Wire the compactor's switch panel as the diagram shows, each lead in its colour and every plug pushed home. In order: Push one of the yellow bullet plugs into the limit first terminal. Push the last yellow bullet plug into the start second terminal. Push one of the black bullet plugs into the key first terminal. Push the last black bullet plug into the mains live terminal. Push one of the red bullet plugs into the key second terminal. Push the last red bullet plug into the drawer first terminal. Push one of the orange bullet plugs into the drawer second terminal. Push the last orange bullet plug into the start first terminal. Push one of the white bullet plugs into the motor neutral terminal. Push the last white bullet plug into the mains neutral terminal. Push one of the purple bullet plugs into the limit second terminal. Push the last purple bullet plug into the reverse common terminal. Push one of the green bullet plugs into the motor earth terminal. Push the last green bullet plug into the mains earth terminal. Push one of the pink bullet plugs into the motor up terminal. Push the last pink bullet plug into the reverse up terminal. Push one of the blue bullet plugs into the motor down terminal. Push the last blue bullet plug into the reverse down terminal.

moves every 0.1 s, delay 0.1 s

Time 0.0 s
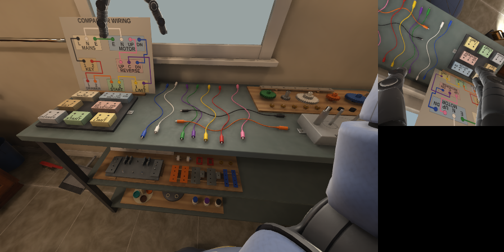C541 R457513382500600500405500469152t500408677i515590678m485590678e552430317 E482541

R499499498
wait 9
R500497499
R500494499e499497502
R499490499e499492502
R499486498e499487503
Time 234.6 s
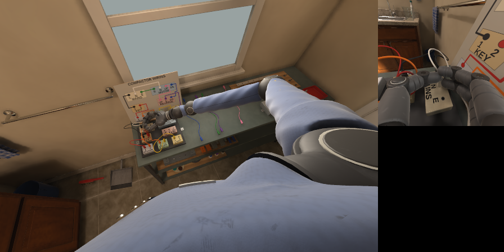C558 R423700378408539493492499600000t500489660i515502659m485512663e598614371 E481558

hold
R506513497m500477485
R504508497t500515488i500493494m500484489
R501503498t500500495i500508499m500499494
R501501498t500488498i500520501m500511497
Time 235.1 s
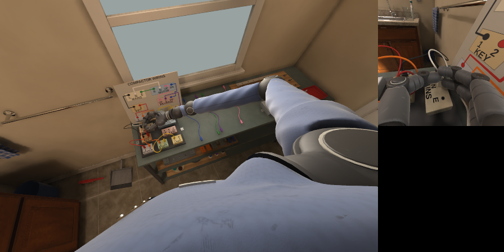C558 R423700378408539493492499600000t500489660i515502659m485511663e598614371 E481558

Rt500485500i500523503m500513498
Rt500485502i500517502m500512500
Rt500492501i500507501m500505500
Rt500498500
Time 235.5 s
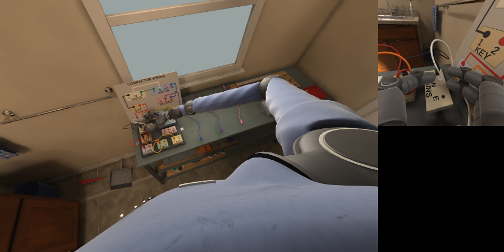C559 R423700377409541493492500600025t500475658i515523660m485523660e598613370 E481558

hold
hold
R501496499
R504491499t500501501
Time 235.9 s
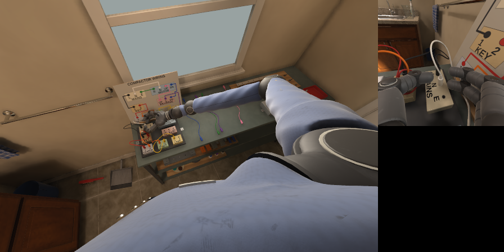C559 R423700377409541493492500600029t500473658i515525660m485524660e598613371 E481558

R509481500e512488502
R512472500t500501500e516482503
R515463501501499500500e521476503
R518460502502499498500e523472503
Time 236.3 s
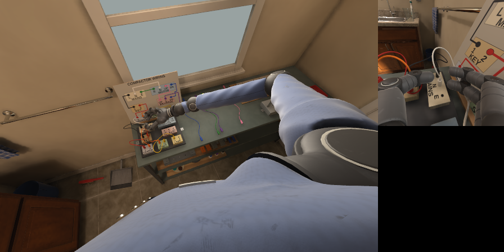C559 R428691378409541493492500600028t500474659i515525660m485524660e603608371 E481558

R525462505507497495500e526464504
R533470508511494492500e527459504
R543480512516491489500e527456503
R551488515519489486500e527453502
